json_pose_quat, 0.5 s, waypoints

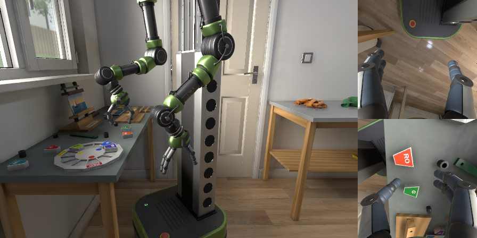R 263 -122 814, 6 2 -100, 97 -25 6, 68, tips 0 -43 145, 12 42 147, -12 41 147. L 111 219 684, 0 0 -100, -100 5 0, 126, tips 0 75 145, 12 -74 147, -12 -74 147. Base. Camera 477 864 1089, -47 -84 -26, -87 49 -1
{"right": {"position": [0.263, -0.122, 0.814], "rotation": [0.012, 0.790, 0.613, 0.030], "gripper": 0.068, "thumb": [0.000, -0.043, 0.145], "index": [0.012, 0.042, 0.147], "middle": [-0.012, 0.041, 0.147]}, "left": {"position": [0.111, 0.219, 0.684], "rotation": [0.000, 0.688, -0.725, 0.001], "gripper": 0.126, "thumb": [0.000, 0.075, 0.145], "index": [0.012, -0.074, 0.147], "middle": [-0.012, -0.074, 0.147]}, "base": [0.000, 0.000, 0.000]}

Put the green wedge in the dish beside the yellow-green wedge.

{"right": {"position": [0.222, -0.177, 0.796], "rotation": [0.009, 0.874, 0.486, 0.003], "middle": [-0.012, 0.042, 0.147]}}
